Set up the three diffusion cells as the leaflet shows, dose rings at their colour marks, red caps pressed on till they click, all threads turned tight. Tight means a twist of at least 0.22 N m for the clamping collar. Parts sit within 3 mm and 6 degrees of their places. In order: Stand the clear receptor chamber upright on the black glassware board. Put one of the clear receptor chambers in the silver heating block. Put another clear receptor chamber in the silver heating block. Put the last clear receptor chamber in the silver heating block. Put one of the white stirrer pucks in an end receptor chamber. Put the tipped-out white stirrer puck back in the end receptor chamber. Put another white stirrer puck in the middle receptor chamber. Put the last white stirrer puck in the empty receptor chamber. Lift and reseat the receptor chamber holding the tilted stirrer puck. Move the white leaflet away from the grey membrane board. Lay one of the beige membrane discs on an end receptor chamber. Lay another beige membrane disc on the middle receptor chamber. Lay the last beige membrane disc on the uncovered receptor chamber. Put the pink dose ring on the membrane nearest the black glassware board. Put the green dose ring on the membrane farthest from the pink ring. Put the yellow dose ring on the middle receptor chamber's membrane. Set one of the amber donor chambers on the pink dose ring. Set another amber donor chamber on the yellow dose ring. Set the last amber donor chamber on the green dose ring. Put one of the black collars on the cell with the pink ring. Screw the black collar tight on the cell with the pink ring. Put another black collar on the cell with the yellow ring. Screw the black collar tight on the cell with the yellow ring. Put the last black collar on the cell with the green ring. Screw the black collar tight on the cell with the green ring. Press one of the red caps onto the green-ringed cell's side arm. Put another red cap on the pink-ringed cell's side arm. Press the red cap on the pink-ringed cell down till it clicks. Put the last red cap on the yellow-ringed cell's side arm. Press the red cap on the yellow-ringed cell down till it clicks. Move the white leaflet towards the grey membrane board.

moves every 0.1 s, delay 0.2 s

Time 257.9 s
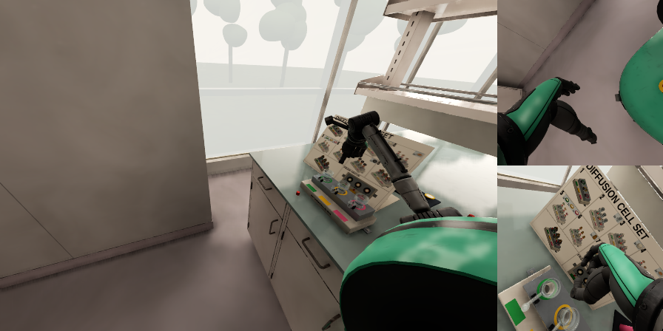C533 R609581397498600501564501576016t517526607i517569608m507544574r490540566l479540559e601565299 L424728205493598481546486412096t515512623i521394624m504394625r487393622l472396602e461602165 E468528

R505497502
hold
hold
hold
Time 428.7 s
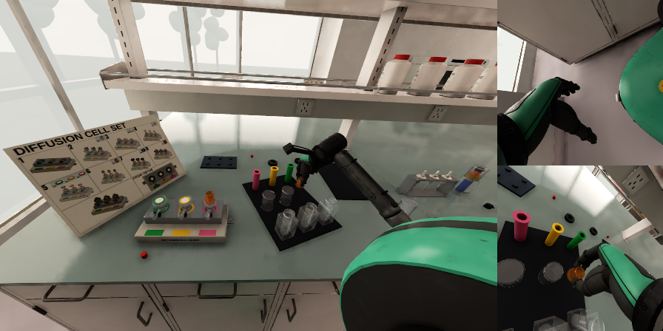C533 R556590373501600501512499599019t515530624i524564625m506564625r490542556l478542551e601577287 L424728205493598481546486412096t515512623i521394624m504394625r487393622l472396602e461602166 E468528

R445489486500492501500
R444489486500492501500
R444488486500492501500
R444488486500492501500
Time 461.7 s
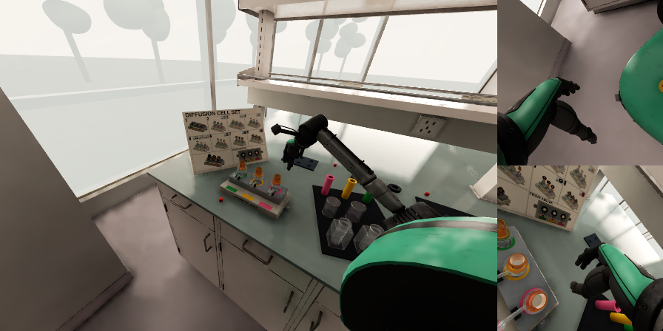C533 R549584391497600501507499600035t514522624i524572626m507572625r490540566l478539559e596568303 L424728205493598481546486412096t515512623i521394624m504394625r487393622l472396602e461602165 E468528

B502504438
B501503447
B501502462
B501501480
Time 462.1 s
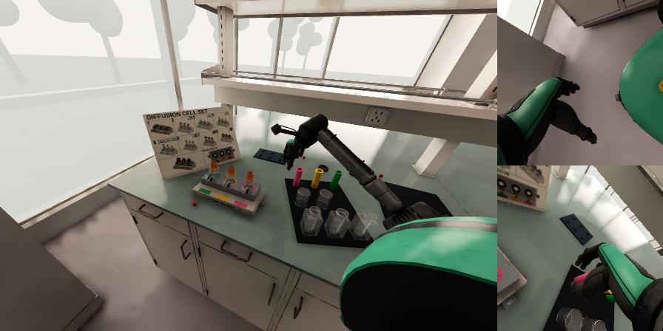C533 R549584391497600501507499600035t514522624i524572626m507572625r490540566l478539559e596568303 L424728205493598481546486412096t515512623i521394624m504394625r487393622l472396602e461602165 E468528

B500501487
B500502479
B500503463
B500504448
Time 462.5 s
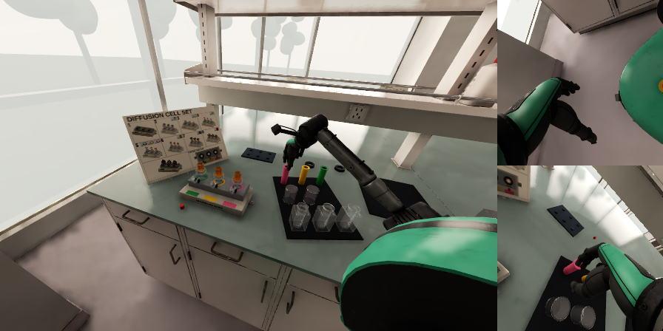C533 R549584391497600501507499600035t515522624i524572626m507572625r490540566l478539559e595568303 L424728204493598480546486412096t515512623i521394624m504394625r487393622l472396602e462602165 E468528

B499504437
B500505430
B500505428
B500505429
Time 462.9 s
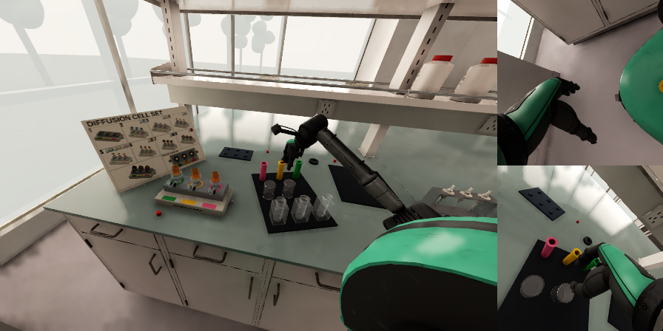C533 R549584391497600501507499600035t514522624i524572626m507572625r490540566l478539559e596568303 L424728205493598481546486412096t515512623i521394624m504394625r487393622l472396602e461602165 E468528

B500505435
B500504446
B500503460
B500501476
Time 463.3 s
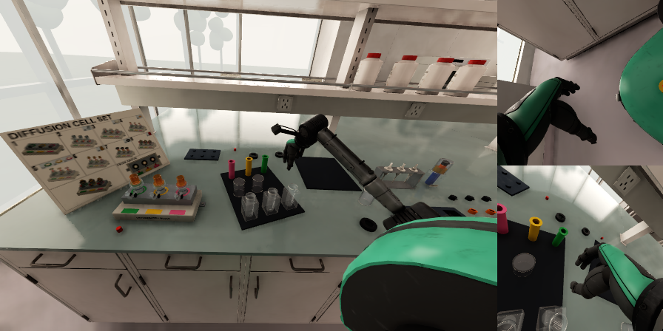C533 R549584391497600501507499600035t514522624i524572626m507572625r490540566l478539559e596568303 L424728205493598481546486412096t515512623i521394624m504394625r487393622l472396602e461602165 E468528

B500501487
B499501484
B498503469
B498504453
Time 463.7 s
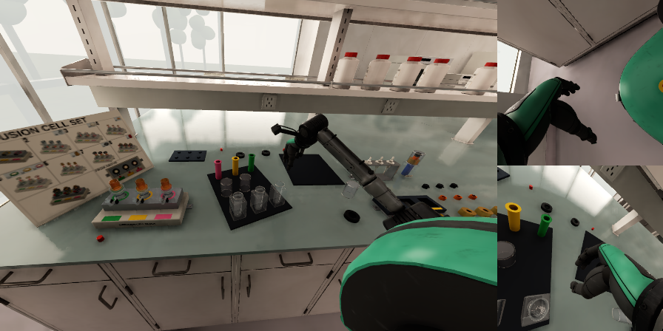C533 R549584391497600501507499600035t515522624i524572626m507572625r490540566l478539559e596568302 L424728204493598480546486412096t515512623i521394624m504394625r487393622l472396602e461602165 E468528

B497505441
B497505433
B497505432
B498505436
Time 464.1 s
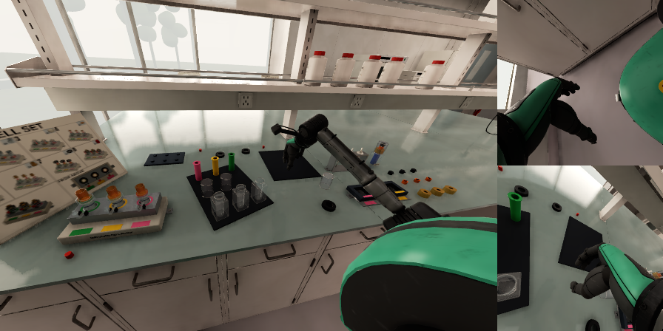C533 R549584391497600501507499600035t515522624i524572626m507572625r490540566l478539559e596568303 L424728205493598481546486412096t515512623i521394624m504394625r487393622l472396602e461602165 E468528

B498504446
B498503460
B499502478
hold
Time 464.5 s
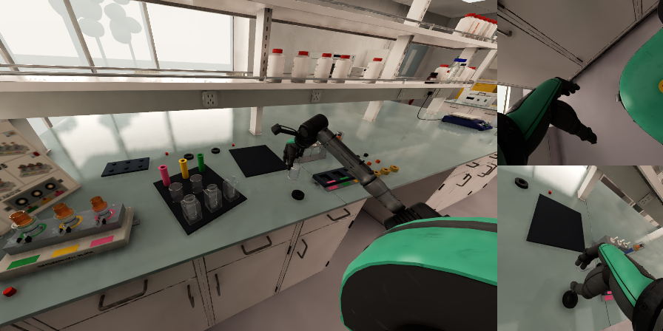C533 R549584391497600501507499600035t514522624i524572626m507572625r490540566l478539559e595568304 L424728205493598481546486412096t515512623i521394624m504394625r487393622l472396602e462602165 E468528

hold
hold
hold
hold
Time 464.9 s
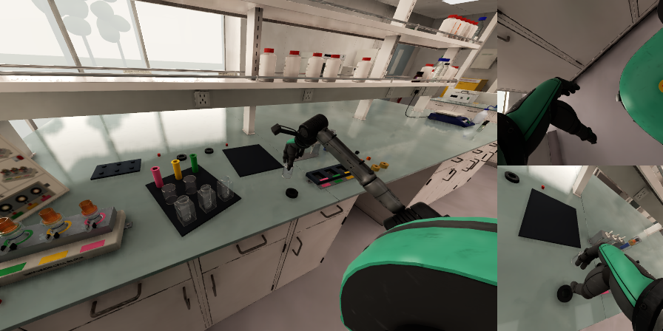C533 R549584391497600501507499600035t515522624i524572626m507572625r490540566l478539559e596568302 L424728205493598481546486412096t515512623i521394624m504394625r487393622l472396602e461602165 E468528

R505508497t500497500i500503500m500503500
R511520494500500499500t500491500i500508500m500509500
R516535492t501486500i500513500m500514500
R517544491499501499500
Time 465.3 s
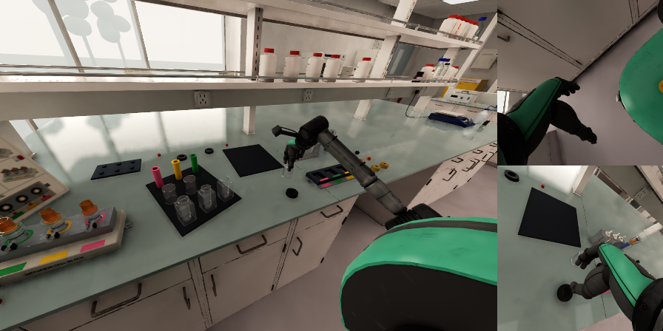C533 R550586391497600501507499600039t514520624i524574626m507574625r490540566l478539559e596568302 L424728205493598481546486412096t515512623i521394624m504394625r487393622l472396602e461602165 E468528

R516541491499501499500
R513530493499501498500
R508517496t500499500
R503510498500500499500
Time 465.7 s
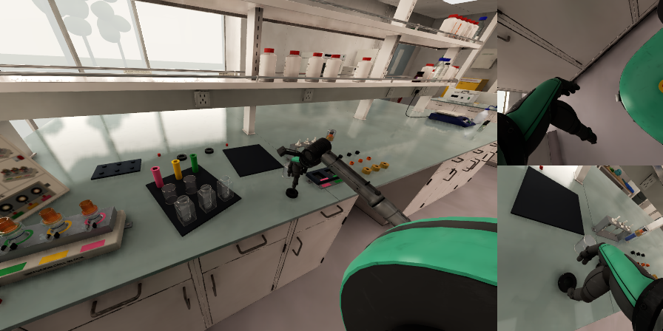C533 R557602387498600500508500600063t515508624i524586626m507586625r490540566l478539559e600573293 L424728205493598481546486412096t515512623i521394624m504394625r487393622l472396602e461602165 E468528

hold
hold
hold
hold
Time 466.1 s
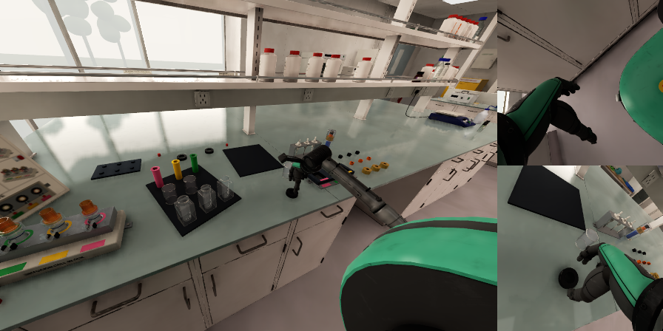C533 R558606386500600500508500600064t515507624i524586626m507586625r490540566l478539559e601575291 L424728205493598481546486412096t515512623i521394624m504394625r487393622l472396602e461602165 E468528

hold
R501506500
R501513500
R500518500
R500518500
R500515500
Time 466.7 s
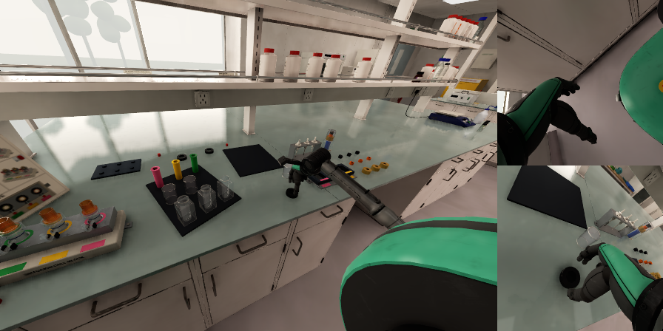C533 R558609386500600500508500600064t515507624i524586626m507586625r490540566l478539559e601576290 L424728205493598481546486412096t515512623i521394624m504394625r487393622l472396602e461602165 E468528

R500512500
R500508500
hold
R500501499
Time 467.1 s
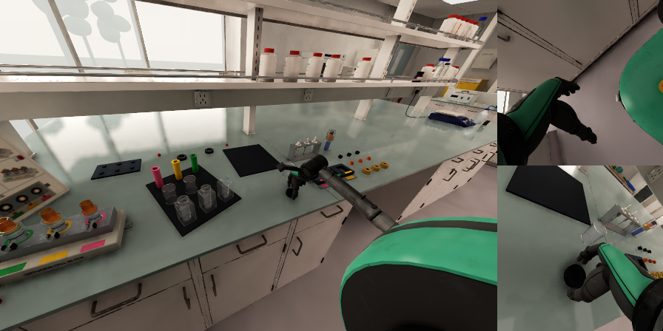C533 R558616386500600500508500600064t515507624i524586626m507586625r490540566l478539559e600578289 L424728205493598481546486412096t515512623i521394624m504394625r487393622l472396602e461602165 E468528

hold
R500500500
hold
Rt500503500i500499500m500497500
Rt500509500i500493500m500491500
Rt500512500i500490500m500488500
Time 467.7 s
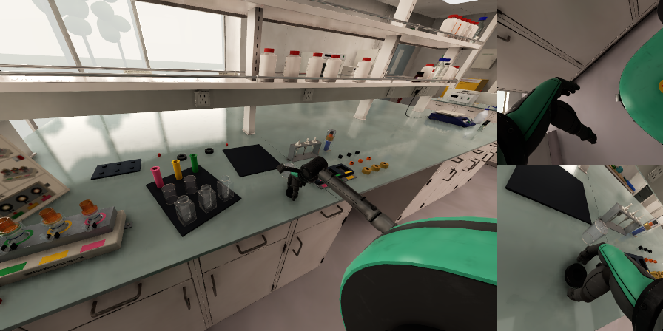C533 R558616386500600500508500600063t515508624i524586626m507586625r490540566l478539559e600578289 L424728205493598481546486412096t515512623i521394624m504394625r487393622l472396602e461602165 E468528

Rt500510500i500490500m500495500
Rt500499500i500495500
Rt500503499i500498499m500497499
Rt501512498i499494498m499493498r500500498l501500498
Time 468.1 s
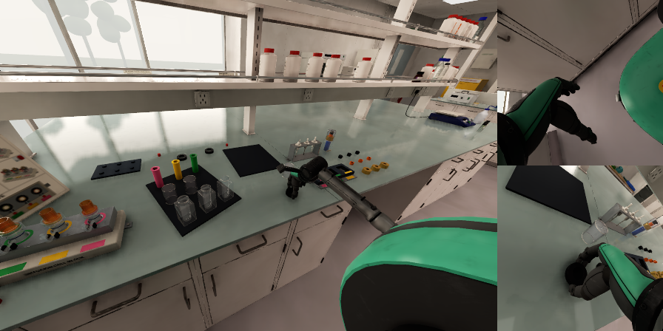C533 R558616386500600500508500600047t515515625i524577626m507578626r490540566l478539559e600578289 L424728205493598481546486412096t515512623i521394624m504394625r487393622l472396602e461602165 E468528

Rt501522496i499491498m499490497r500500497
R500499500t501522496i499490498m500490497r500500497l501500497
R500494500t501522496i499489499m500489498r500500497
R500487500r500500497l500500498
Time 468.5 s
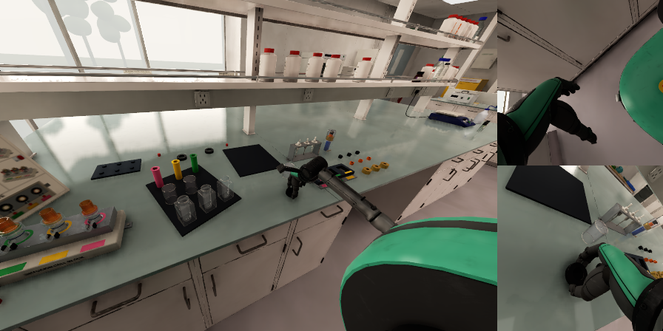C533 R558616386500600500508500600045t515516624i524576625m506576625r490540563l479539557e600578289 L424728205493598481546486412096t515512623i521394624m504394625r487393622l472396602e461602165 E468528

R500478498500497499500t502522496r500500497l500500498
R500471496500494499500i499489498m500489497r500500497l500501498
R498463489500490500500
R495458482500487500500r500501497l500501498
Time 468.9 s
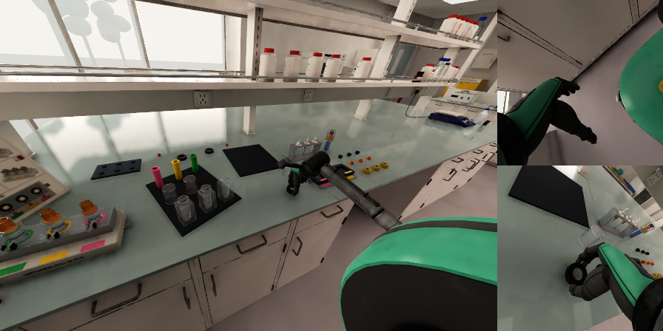C533 R558608386501600500504500600045t515516624i524576626m506576625r490540560l479540554e601576289 L424728205493598481546486412096t515512623i521394624m504394625r487393622l472396602e461602165 E468528

R485459480500484500500
R475464483499483500500
R463471493499483500500r499501499l500501499e500480519
R456476504499484500500
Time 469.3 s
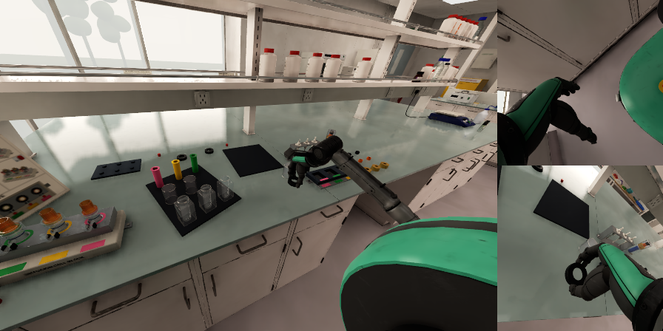C533 R552592379501600501483500599045t515516624i524576625m507576625r490541557l479541552e604571290 L424728205493598481546486412096t515512623i521394624m504394625r487393622l472396602e461602165 E468528

R455479514500486500500
R456481519500488501500r500502499l500500499e476488534
R457482522500488501500e464502534
R457483522500488501500
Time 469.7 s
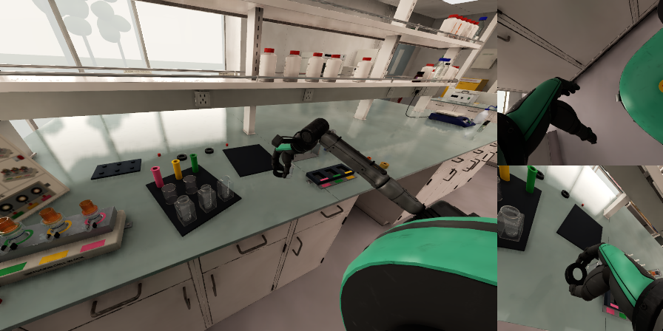C533 R537584381502600500465501594045t515516624i524576625m507576625r490542557l478542552e602563299 L424728205493598481546486412096t515512623i521394624m504394625r487393622l472396602e461602165 E468528

R465484518501489501500
R475487511501491501500
R488493505501494500500
hold
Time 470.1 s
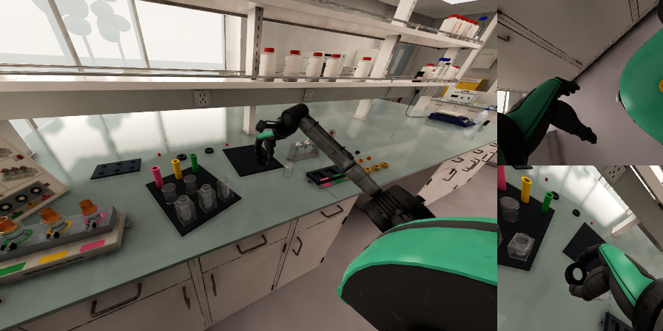C533 R521577390501600499450501586045t515516624i524576625m507576625r490543556l478542551e585564313 L424728204493598481546486412096t515512623i521394624m504394625r487393622l472396602e461602165 E468528

hold
hold
hold
hold
B500500509
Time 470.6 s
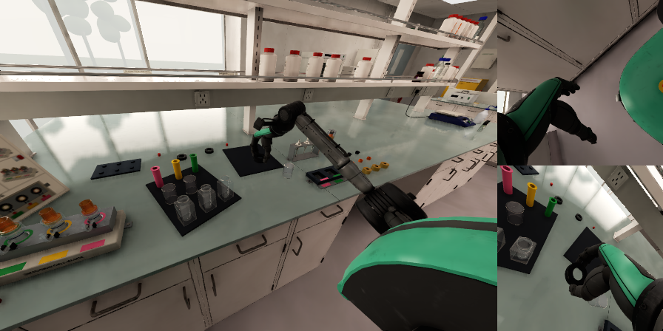C533 R520576390501600500448500585045t515516624i524576625m507575625r490543556l478542551e584564313 L424728205493598481546486412096t515512623i521394624m504394625r487393622l472396602e461602165 E468528

B499499526
B498498545
B497497557
B497497563
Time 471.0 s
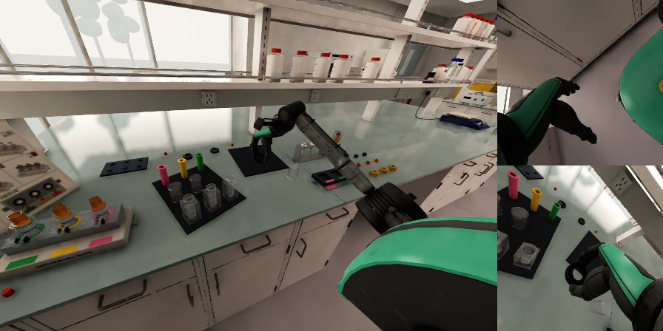C533 R520576390501600500448500585045t515516624i524576625m507575625r490543556l478542551e584564313 L424728204493598481546486412096t515512623i521394624m504394625r487393622l472396602e461602165 E468528

B497498563
B498498555
B499498541
B499499522
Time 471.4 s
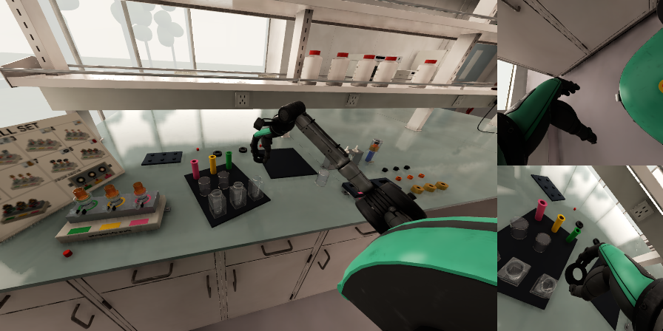C533 R520577390501600500448500585045t515516624i524576625m507576625r490543556l478542551e586564312 L424728204493598481546486412096t515512623i521394624m504394625r487393622l472396602e460602166 E468528

B499500514
B499499523
B498498540
R499500500 B497498553
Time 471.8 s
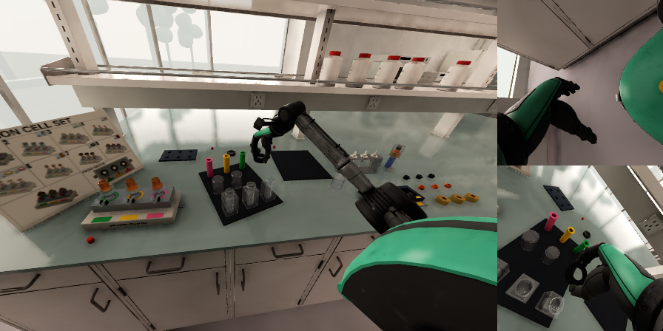C533 R520576390501600500448500585045t515516624i524576625m507576625r490543556l478542551e585564313 L424728205493598481546486412096t515512623i521394624m504394625r487393622l472396602e461602165 E468528

B496498559
B497498556
B497498546
B499499529
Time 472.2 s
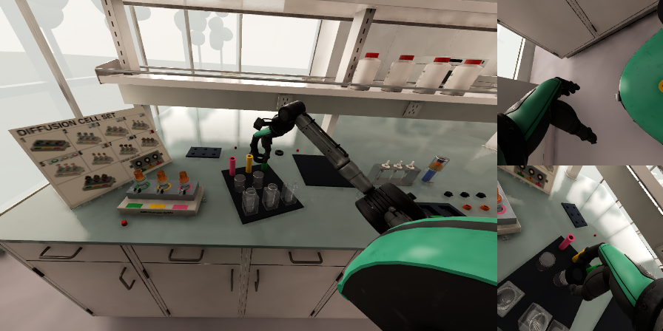C533 R520577390501600500448500585045t515516624i524576625m507576625r490543556l478542551e586564312 L424728204493598481546486412096t515512623i521394624m504394625r487393622l472396602e460602166 E468528

B499499516
B499499519
B497498535
B496498549
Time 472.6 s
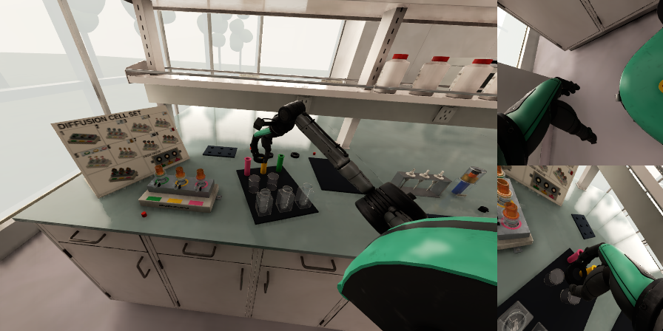C533 R520576390501600500448500585045t515516624i524576625m507576625r490543556l478542551e584564313 L424728204493598481546486412096t515512623i521394624m504394625r487393622l472396602e461602165 E468528

B496498553
B496498548
B497498534
B499499518
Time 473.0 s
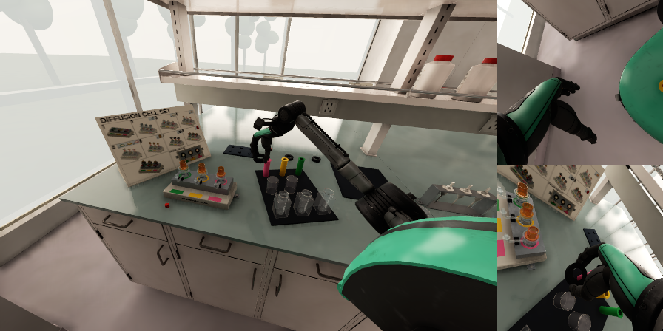C533 R520576390501600500448500585045t515516624i524576625m507576625r490543556l478542551e585564312 L424728205493598481546486412096t515512623i521394624m504394625r487393622l472396602e460602166 E468528

B499499517
B497499531
B495498544
B495498545
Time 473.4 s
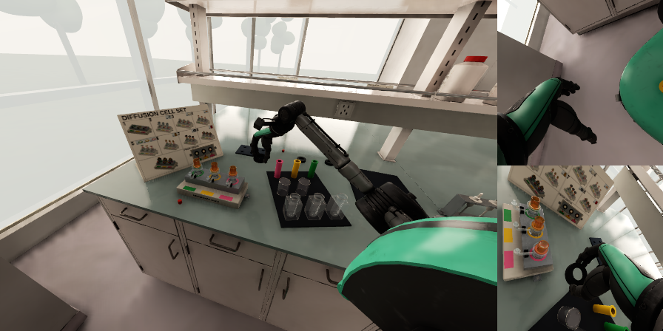C533 R520577390501600500448500585045t515516624i524576625m507576625r490543556l478542551e584564313 L424728204493598480546486412096t515512623i521394624m504394625r487393622l472396602e461602165 E468528

B496498534
B498499517
hold
hold
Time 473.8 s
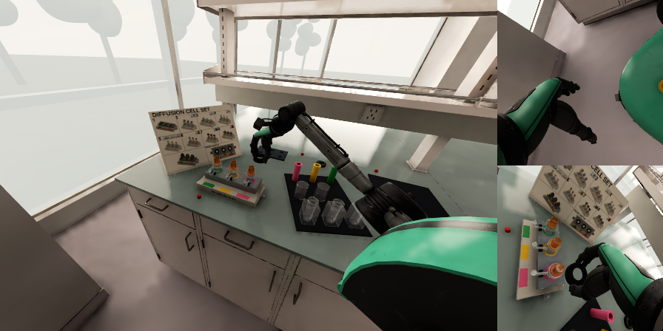C533 R520576390501600500448500585045t515516624i524576625m507576625r490543556l478542551e584564314 L424728205493598481546486412096t515512623i521394624m504394625r487393622l472396602e461602165 E468528

hold
Rt503522496
hold
hold
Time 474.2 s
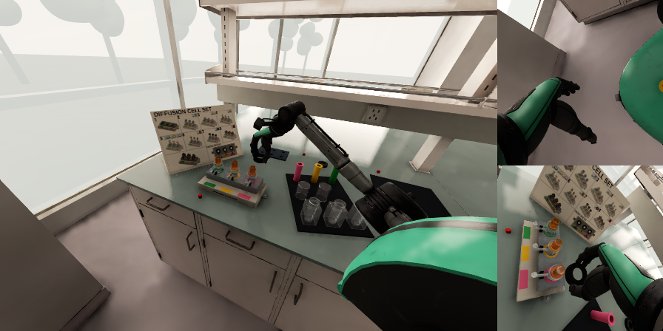C533 R520576390501600500448500585045t515516624i524576625m507575625r490543556l478542551e584564313 L424728205493598481546486412096t515512623i521394624m504394625r487393622l472396602e461602165 E468528

hold
R493501498500502500500
R485503495500504500500
R482505494500504500500
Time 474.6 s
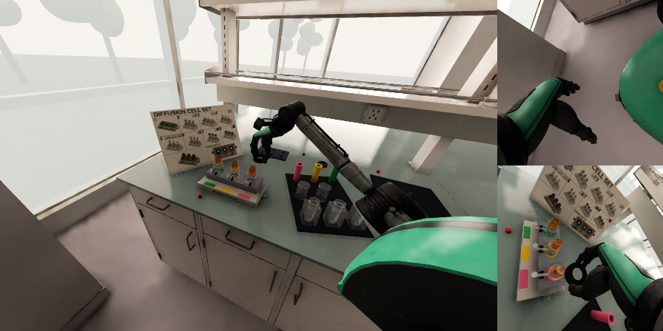C533 R519577390501600500449500586045t516516624i524576625m507575625r490543556l478542551e583564314 L424728205493598481546486412096t515512623i521394624m504394625r487393622l472396602e461602165 E468528

R485505495501504500500
R490504496501503500500
R495503497500502500500
hold
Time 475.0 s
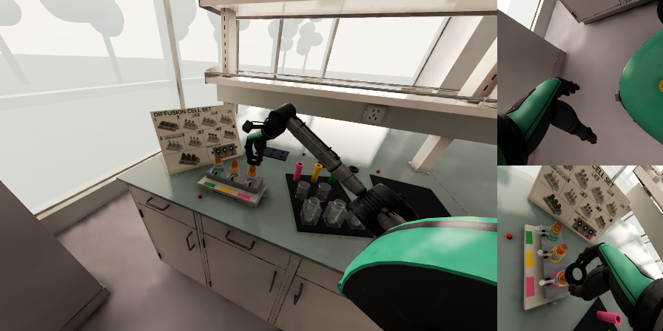C533 R513579388501600501453500588045t516516624i524576625m507575625r490543556l478542551e581566314 L424728205493598481546486412096t515512623i521394624m504394625r487393622l472396602e461602165 E468528

hold
R500500500t500522495
hold
hold
hold
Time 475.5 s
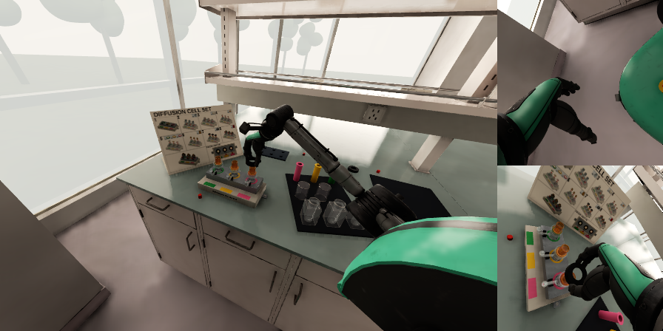C533 R513579388501600500454500589045t516516624i524576625m507575625r490543556l478542551e580566314 L424728205493598481546486412096t515512623i521394624m504394625r487393622l472396602e461602165 E468528

hold
R500502500
R501504500
R501505500
R501505499500500501500
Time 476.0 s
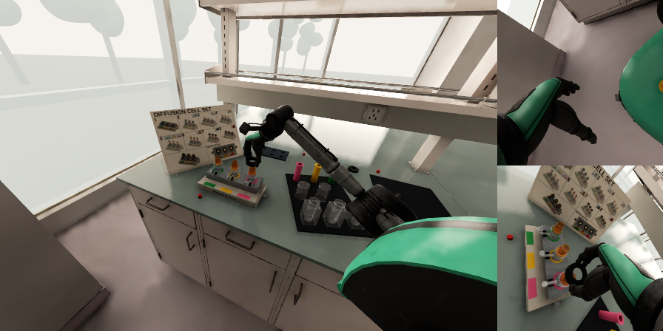C533 R513580388501600500454500589045t515516624i524576625m507575625r490543556l478542551e580566314 L424728205493598481546486412096t515512623i521394624m504394625r487393622l472396602e461602165 E468528

R501506499
R502506499
R501506500
R500506500
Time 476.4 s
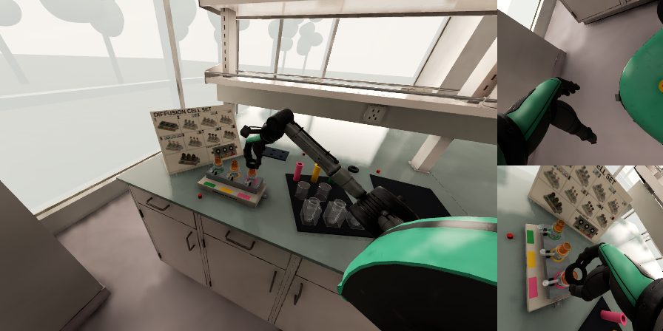C533 R513582388500600500454500589045t515516624i524576625m507575625r490543556l478542551e582567313 L424728205493598481546486412096t515512623i521394624m504394625r487393622l472396602e461602165 E468528

R500506500
R500506500
R500505500
R500506500
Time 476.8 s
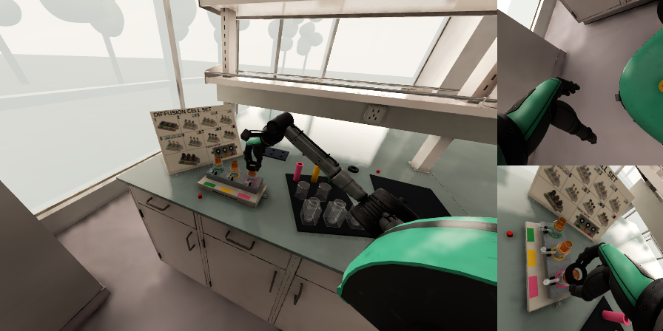C533 R513585388500600500454500589045t515516624i524576625m507575625r490543556l478542551e582568312 L424728205493598481546486412096t515512623i521394624m504394625r487393622l472396602e461602165 E468528

R500506500
R500506500
R500505500
R500505500
